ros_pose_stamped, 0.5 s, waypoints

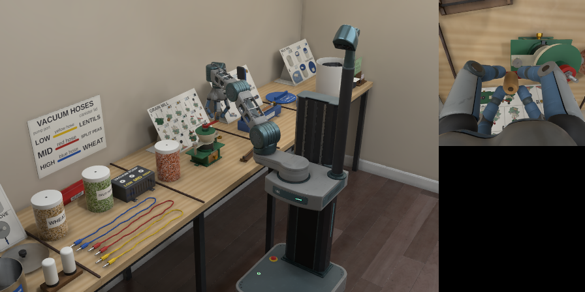R -113 -587 228, 8 2 -100, 71 -70 4, 36, tips 0 -28 157, 27 0 158, 0 27 157, -28 0 157. Base. Camera 1841 937 1280, -71 -55 -45, -61 80 -1
pose: {position: {x: -0.1126, y: -0.5869, z: 0.2282}, orientation: {x: 0.921, y: 0.387, z: 0.040, w: 0.006}}
gripper: {position: 0.0360}
thumb: {thumb_x: 0.0000, thumb_y: -0.0281, thumb_z: 0.1573}
index: {index_x: 0.0268, index_y: 0.0000, index_z: 0.1576}
middle: {middle_x: 0.0000, middle_y: 0.0270, middle_z: 0.1574}
ring: {ring_x: -0.0283, ring_y: 0.0000, ring_z: 0.1573}
base: {forward: 0.0000, left: 0.0000, turn_left: 0.000}

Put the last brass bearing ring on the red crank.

pose: {position: {x: -0.1142, y: -0.5877, z: 0.2448}, orientation: {x: 0.921, y: 0.387, z: 0.039, w: 0.006}}
gripper: {position: 0.0458}
thumb: {thumb_x: 0.0000, thumb_y: -0.0326, thumb_z: 0.1573}
index: {index_x: 0.0322, index_y: 0.0000, index_z: 0.1576}
middle: {middle_x: 0.0000, middle_y: 0.0323, middle_z: 0.1573}
ring: {ring_x: -0.0323, ring_y: 0.0000, ring_z: 0.1574}
